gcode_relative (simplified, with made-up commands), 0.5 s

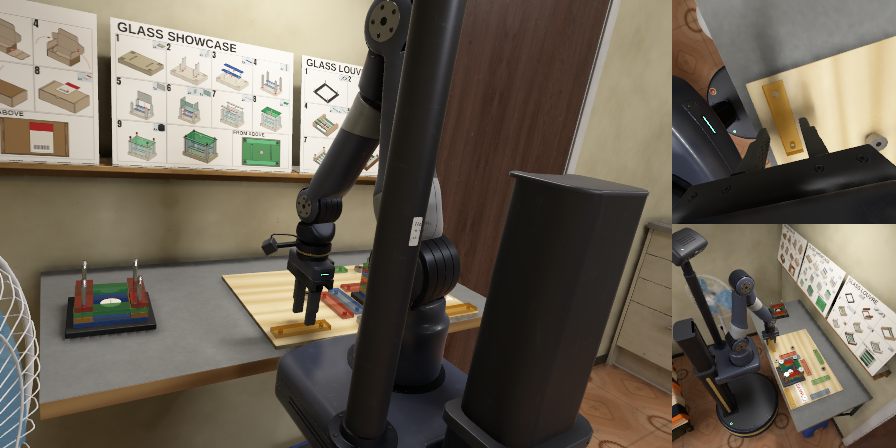R 285 53 50, 1 1 -100, 100 -3 1, 44. Base. Camera -428 488 463, 80 -54 -26, -52 -84 14

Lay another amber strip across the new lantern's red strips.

G91 G1 X0.6 Y-0.5 Z-11.7
